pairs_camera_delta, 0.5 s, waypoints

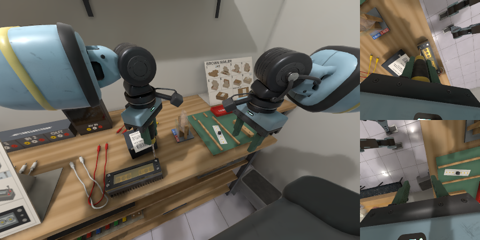R 196 61 369, 0 78 63, -35 -59 73, 55. L -90 50 370, 0 77 64, -30 61 -73, 29. Base. Head -21 39. Camera 472, 0 -77 -63

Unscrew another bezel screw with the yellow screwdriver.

R: position x=+0 y=+0 z=+0 | L: position x=-2 y=-2 z=-3 rotation rx=+0.1 ry=+50.8 rz=+41.4 grip=-29 | base forward=+0 left=+0 turn_left=+0.0
